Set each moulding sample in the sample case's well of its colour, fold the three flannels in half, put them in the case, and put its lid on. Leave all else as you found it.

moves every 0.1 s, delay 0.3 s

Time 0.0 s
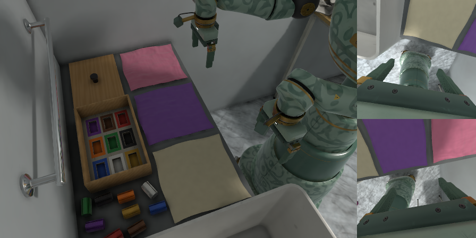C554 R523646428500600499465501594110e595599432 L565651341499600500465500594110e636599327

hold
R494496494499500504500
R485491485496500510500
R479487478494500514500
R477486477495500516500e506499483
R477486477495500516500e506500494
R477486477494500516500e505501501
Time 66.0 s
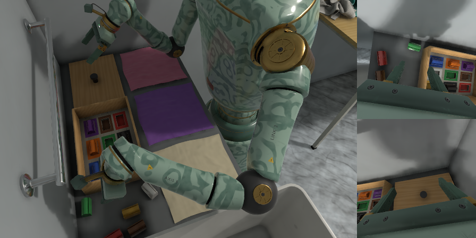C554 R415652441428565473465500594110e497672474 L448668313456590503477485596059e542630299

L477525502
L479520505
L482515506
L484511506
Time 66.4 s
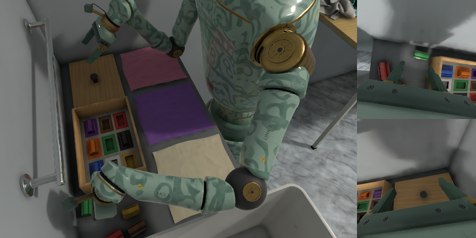C554 R415652441428565473465500594110e497672474 L439680307456590505478484596059e536635304

L491505504
L497501502
hold
hold
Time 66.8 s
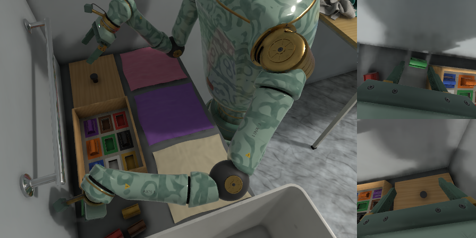C554 R415652441428565473465500594110e497671474 L433685309456590504478485596059e530637309

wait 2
L498503501
L496507501
L495509501
L496508501
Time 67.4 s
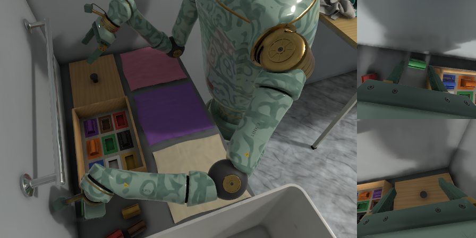C554 R415652441428565473465500594110e497671474 L433685309456590504478485596059e530637309

L497506501
L498504501
L498504500
L498503500
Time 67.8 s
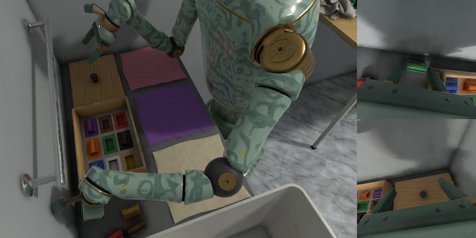C554 R415652441428565473465500594110e497672474 L431688310456590504478485596059e527638311

hold
hold
L501500500500500500496
hold
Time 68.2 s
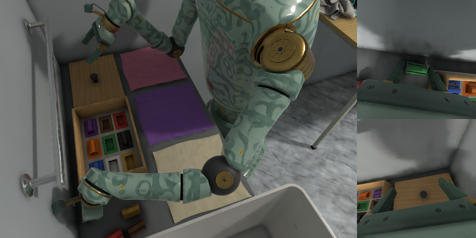C554 R415652441428565473465500594110e497672474 L430690310456590504478485596059e526638312

L501500500500500500496
hold
L500500500500500500496
hold
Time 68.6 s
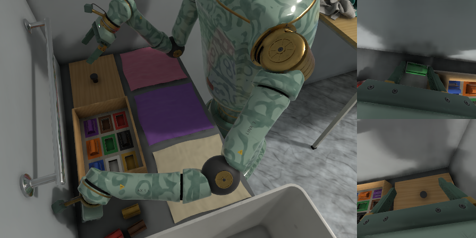C554 R415652441428565473465500594110e497671474 L430690310456590504478485596052e526638312

L500500500500500500496
hold
L500500500500500500505
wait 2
L503496500
L506491500
L511487500
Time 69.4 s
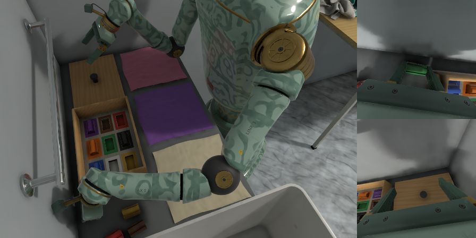C554 R415652441428565473465500594110e497672474 L430690310456590504478485596050e526638312

L514486500
L510491500
hold
hold
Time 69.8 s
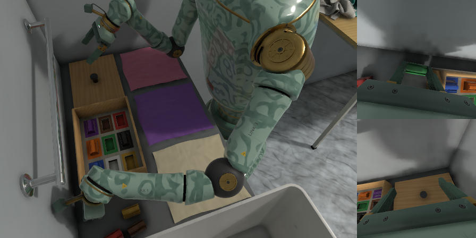C554 R415652441428565473465500594110e497672474 L432687310456590504477485596050e529638310

hold
L516482496
L530466494
L533462501
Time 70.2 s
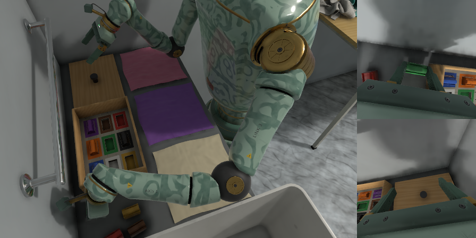C554 R415652441428565473465500594110e497672474 L434685310456590504478485596050e531637308

L526467513
L517472529
L509478543
L502487549499499499500
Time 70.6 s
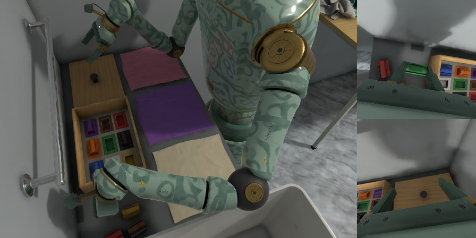C554 R415651441428564473465500594110e497671474 L444674309455589504477485596050e541633301

L497496549
L493501550498497499500
L491502550497496500500
L489502548497496500500
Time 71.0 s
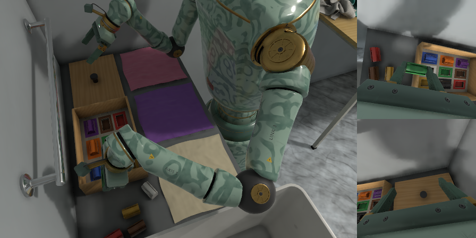C554 R415652441428565473465500594110e498671474 L449665325456590503477485596050e540631300

L489505543499497500500
L489514537500498500500
L490524533500499500500
L491536529
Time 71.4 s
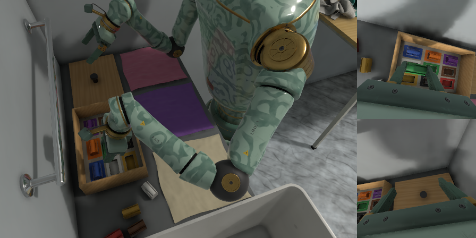C554 R415652441428565473465500594110e497672474 L445666346456590497472489595050e527634308

L492541525
L496527515
L500509505
L501501500
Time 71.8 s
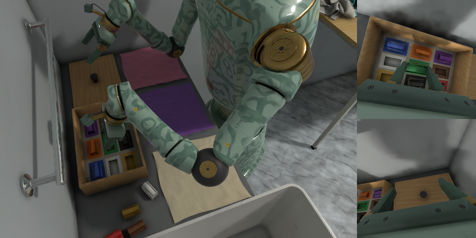C554 R415652441428565473465500594110e497672474 L440679362457590496469490595050e519642321

L500500500500499500500
hold
L501499500500500500500
hold
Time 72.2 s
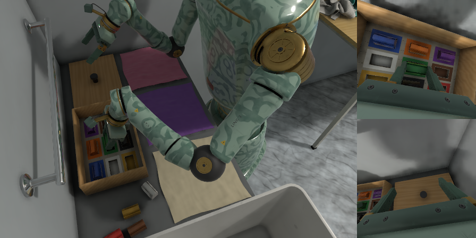C554 R415652441428564473465500594110e497671474 L439684365457590496470489595050e520643323

hold
L500501500
L500503500
L501504500
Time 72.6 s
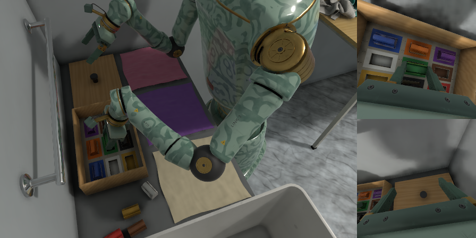C554 R415652441428565473465500594110e497671474 L439684365457590496469489594050e520643323

L501504499
L501504499
L501505500
L500505500
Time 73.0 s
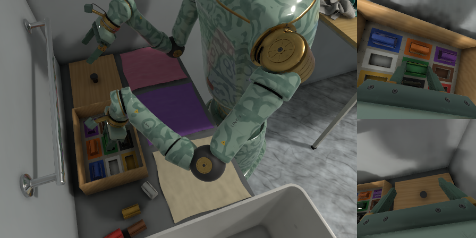C554 R415652441428565473465500594110e497672474 L439685364457590496469489594050e520644323

L500504500
L501503500
L501503500
hold
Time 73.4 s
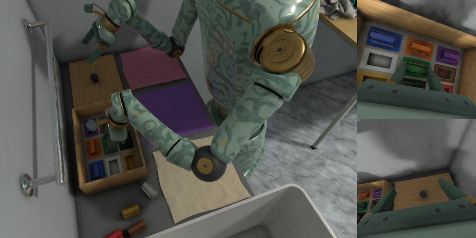C554 R415652441428565473465500594110e497671474 L439687364457590496469489594050e520645323

hold
L500499500500500500510
L500499500500500500509
hold
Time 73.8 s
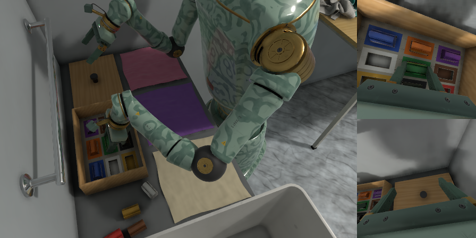C554 R415652441428565473465500594110e497672474 L439688364457590496469489595050e521645323

L501500500
L501499500
L504493500
L506486500
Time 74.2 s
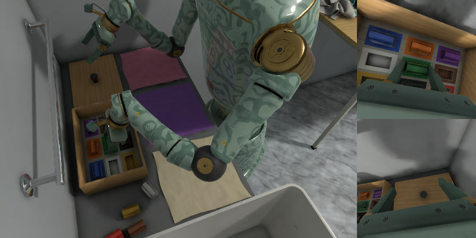C554 R415652441428565473465500594110e497671474 L439688364457590496469489594059e521645323

L508484501
L507485501
L504491500
hold
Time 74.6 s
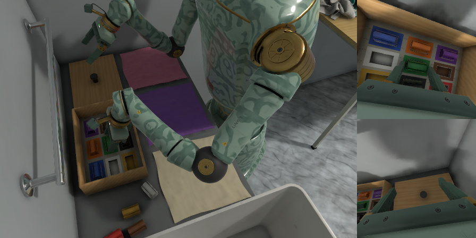C554 R415652441428565473465500594110e497672474 L441684364457590496469489594059e521644322

L501499500
hold
L501497499500501500497
L506488494499506498500
L512478488499511495500
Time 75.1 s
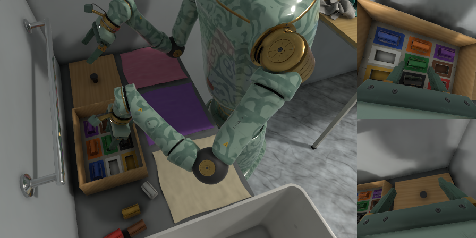C554 R415652441428565473465500594110e497672474 L442681364457590496469489594059e521643321

L516475485499513494500
L517478484498513495495
L516484483498513495500
L516490482498513495500
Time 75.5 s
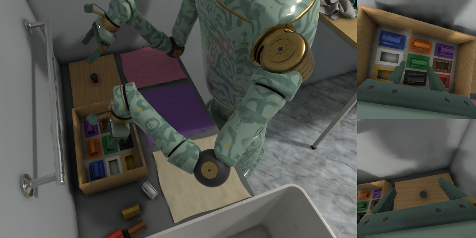C554 R415652441428565473465500594110e497672474 L445676362460592499477491597056e522640317

L517495482498513495500
L518497481498513496495
L519498479498514496500
L519500478498514496500
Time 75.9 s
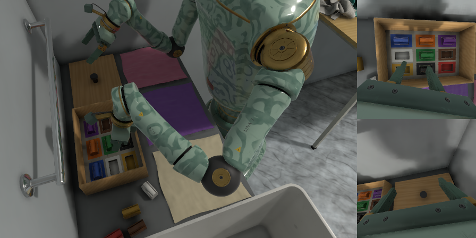C554 R415652441428565473465500594110e498672474 L452669354467594503496495600051e526634309

L519500478498513496500
L519500478498513497496
L518500479498514497500
L518499479499514497500e518497492
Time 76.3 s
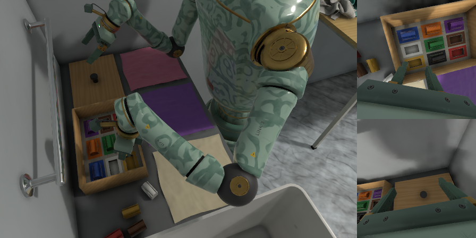C554 R415652441428565473465500594110e497672474 L460669345473596506516498599046e534631303

L517499480499513497500
L515500481498513497497
L514501483498514497500
L513502484498515498500
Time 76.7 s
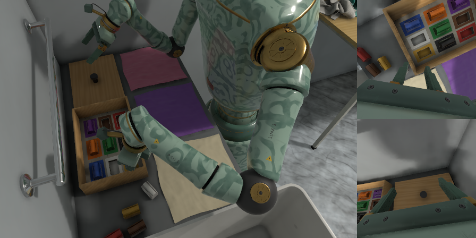C554 R415652441428565473465500594110e497671474 L468669336479597509536499593042e543629298

L513505484498516498500
L512508485498517497500
L509510488498514498500
L506512492499510499500
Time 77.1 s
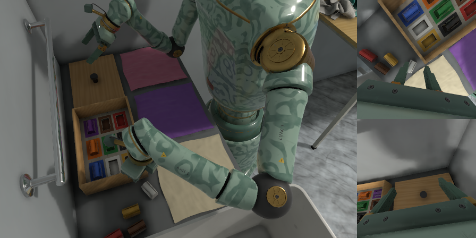C554 R415652441428565473465500594110e497671474 L474669328485598510555500583039e549627296

L504515496
L502517498
L501520499
L501522500
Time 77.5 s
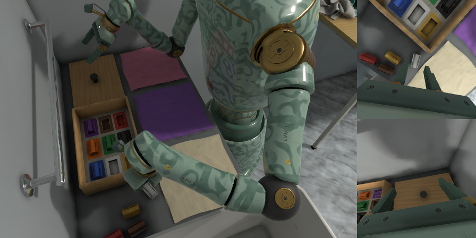C554 R415652441428565473465500594110e497672474 L478674323490599511572500570039e552627295

L500514501
L500504500
hold
hold
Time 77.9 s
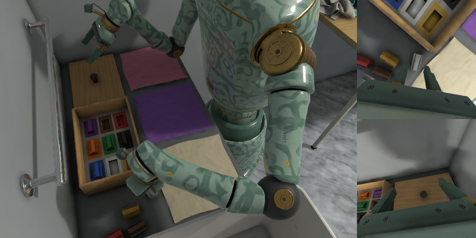C554 R415652441428565473465500594110e497672474 L478683322490599511572500569039e553632297

hold
L500504501
L499510502
L499514502
L499515502
